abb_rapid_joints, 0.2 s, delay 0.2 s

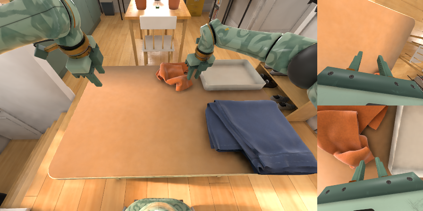R joints 102 20 -102 56 -108 86 -6, 673 -167 57, 11 8 -99, 28 -96 -5, 31. L joints 104 48 -81 112 119 -113 11, 530 207 174, 26 0 -96, 96 0 26, 44. Torso joints 237. Base. Head 0 53. Camera 185 0 462, 61 0 -80, 0 -100 0
T_ROB_R: MoveAbsJ [102.5,20.4,-101.7,56.0,-108.2,85.9,-5.8], vmax, fine, tool0;
T_ROB_R: g_MoveTo 30.7;
T_ROB_L: MoveAbsJ [104.2,47.6,-80.7,112.3,118.5,-113.2,11.0], vmax, fine, tool0;
T_ROB_L: g_MoveTo 44.1;
Set_torso [236.6];
Set_base [0.0,0.0,0.0];
Set_head [0.1,52.7];

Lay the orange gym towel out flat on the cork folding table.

T_ROB_R: MoveAbsJ [101.1,20.5,-101.7,55.9,-108.4,84.5,-5.5], vmax, fine, tool0;
Set_head [0.1,52.6];
